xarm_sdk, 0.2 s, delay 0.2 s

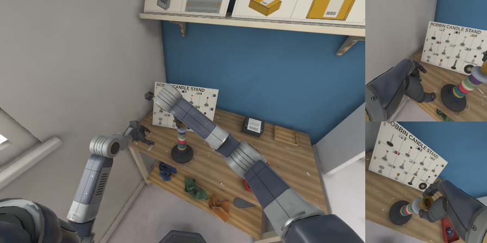R 556 57 267, 0 0 -100, 93 -37 0, 37, tips 14 20 124, 24 73 125, 7 72 125, -9 42 56, -22 42 51. L 511 207 196, 30 -57 -77, -88 -48 0, 43, tips 16 -7 125, 15 -87 126, 6 -44 74, -10 -40 66, -21 -38 59. Base. Camera 115 11 706, 71 7 -70, 10 -100 0
right.set_servo_cartesian([555.9, 56.6, 266.5, 179.9, 0.2, 68.4])
right.set_gripper_position(330)
right.move_thumb(14.0, 20.3, 124.2)
right.move_index(23.7, 72.7, 125.4)
right.move_middle(6.6, 72.5, 125.0)
right.move_ring(-9.3, 42.2, 56.3)
right.move_little(-21.9, 42.3, 50.9)
left.set_servo_cartesian([511.0, 206.9, 195.6, 179.7, -39.9, -61.3])
left.set_gripper_position(382)
left.move_thumb(15.6, -7.1, 124.5)
left.move_index(15.3, -86.7, 125.6)
left.move_middle(6.4, -43.7, 73.8)
left.move_ring(-9.8, -39.9, 66.1)
left.move_little(-21.1, -38.5, 59.2)
base.move(0.0, 0.0, 0.0)

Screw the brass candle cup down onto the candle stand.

right.set_servo_cartesian([555.7, 54.9, 267.0, 179.9, 0.3, 114.7])
right.set_gripper_position(340)
right.move_thumb(14.2, 19.7, 124.3)
right.move_index(23.7, 73.3, 125.4)
right.move_middle(6.7, 73.1, 125.0)
right.move_ring(-10.3, 40.8, 62.6)
right.move_little(-21.1, 39.5, 57.7)
left.set_servo_cartesian([511.0, 205.8, 195.9, 179.8, -39.9, -61.3])
left.set_gripper_position(384)
left.move_thumb(15.5, -7.2, 124.5)
left.move_index(15.3, -87.2, 125.6)
left.move_middle(6.4, -43.7, 73.9)
left.move_ring(-9.8, -39.8, 66.1)
left.move_little(-20.8, -38.5, 59.2)
base.move(-0.1, 0.2, 0.0)
